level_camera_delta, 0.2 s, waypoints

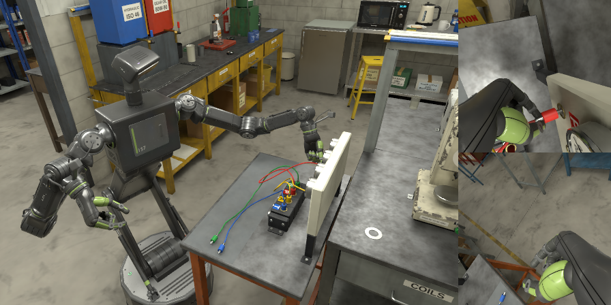R -331 662 702, 83 51 23, -2 44 -90, 10, tips 15 29 125, 15 65 125, 7 43 74, -10 40 66, -21 39 59. L 360 779 1111, 9 44 -89, -29 -85 -44, 0, tips 17 -37 124, 16 -57 125, 7 -44 66, -10 -42 59, -22 -41 53. Base. Camera 947, -2 54 84, 100 3 0

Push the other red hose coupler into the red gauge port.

R499500500500500500499t500500500i500500500m500500500r500500500l500500500 L504500496500500500500t500495498i501507498m500500501r500500499l500500500 B500500500
